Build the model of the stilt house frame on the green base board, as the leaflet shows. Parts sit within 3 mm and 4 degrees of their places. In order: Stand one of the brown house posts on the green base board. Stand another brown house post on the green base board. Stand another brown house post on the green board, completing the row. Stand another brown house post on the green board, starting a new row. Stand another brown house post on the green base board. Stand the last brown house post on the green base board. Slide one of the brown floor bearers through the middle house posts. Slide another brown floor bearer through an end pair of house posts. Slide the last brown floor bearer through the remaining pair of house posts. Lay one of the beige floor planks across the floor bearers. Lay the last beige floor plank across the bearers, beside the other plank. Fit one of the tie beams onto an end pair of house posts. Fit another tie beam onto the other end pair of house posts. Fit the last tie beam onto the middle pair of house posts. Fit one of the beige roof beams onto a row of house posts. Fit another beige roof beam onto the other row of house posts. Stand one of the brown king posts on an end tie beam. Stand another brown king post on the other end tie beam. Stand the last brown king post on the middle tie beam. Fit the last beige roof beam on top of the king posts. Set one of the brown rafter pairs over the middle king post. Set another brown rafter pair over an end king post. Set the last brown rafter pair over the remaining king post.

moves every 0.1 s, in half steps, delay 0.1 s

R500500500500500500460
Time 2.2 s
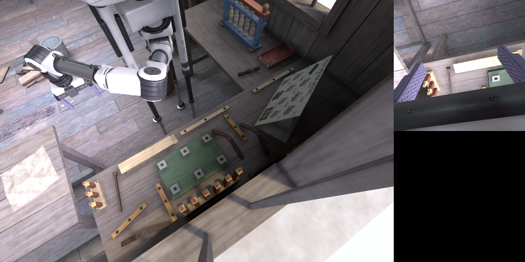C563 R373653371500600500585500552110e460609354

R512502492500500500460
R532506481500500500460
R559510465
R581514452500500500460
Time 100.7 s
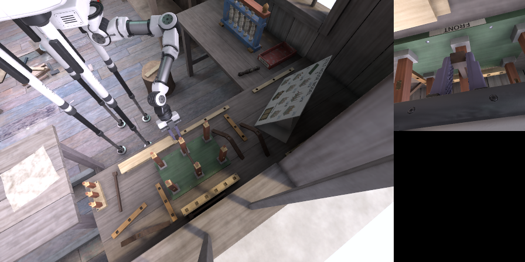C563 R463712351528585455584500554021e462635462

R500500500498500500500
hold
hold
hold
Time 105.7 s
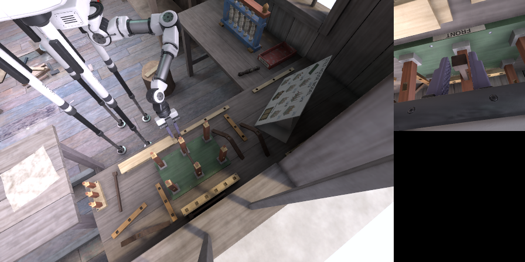C563 R461711355528585455585500553029e462635466

hold
hold
hold
hold
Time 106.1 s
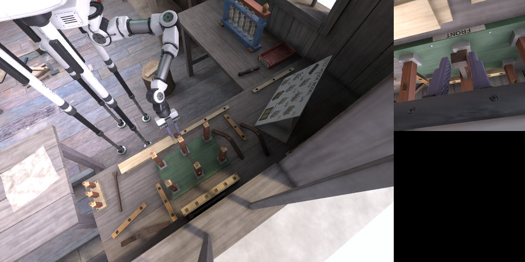C563 R461711355528585455585500553029e462635466

R502500494498498498500
R504500490496498496500
hold
hold
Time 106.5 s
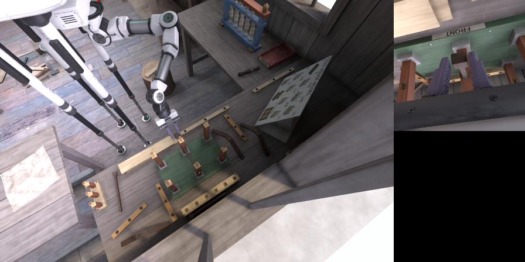C563 R462711354530584454584500554029e462636466

hold
R500500500500500500471
hold
hold
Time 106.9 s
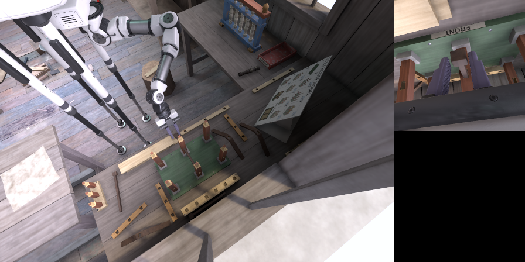C563 R462711354530584454584500554029e462636466

hold
hold
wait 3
R502500498
R504500494
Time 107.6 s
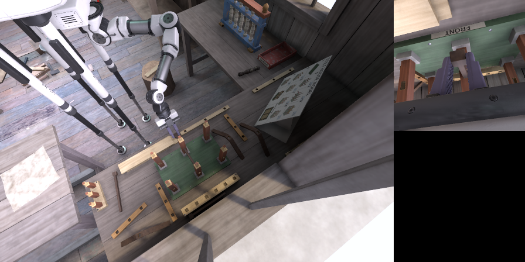C563 R462711354530584454584500554021e462636465

R506498492
R506498490
R506498490e500496494
R506500490e500496494
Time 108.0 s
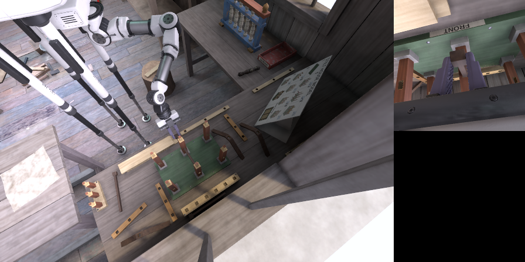C563 R463711352529584454584500554021e462636464

R508500490e498494490
R506500490e498498490
R500502502e502506504
R500502502
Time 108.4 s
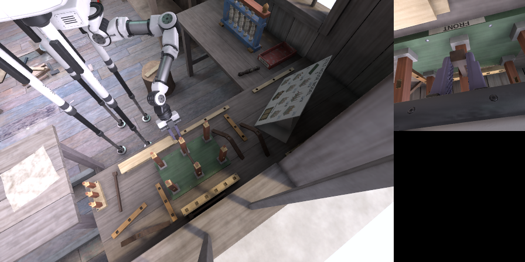C563 R463711351529584455584500554021e462635463

hold
hold
hold
hold
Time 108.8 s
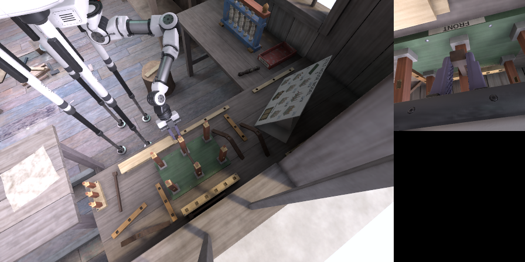C563 R463711351530584454584500554021e462636463

R498500502500500500510
R496500506500500500507
R494500508
R494500508
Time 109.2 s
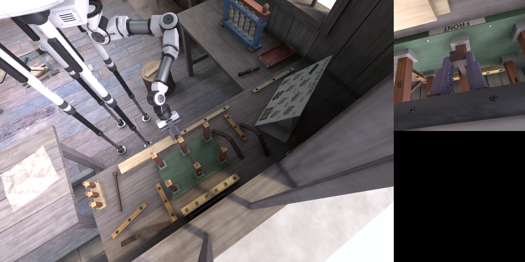C563 R463711352530584454584500554025e462636464

R496500506
R496500504
R498500502
hold
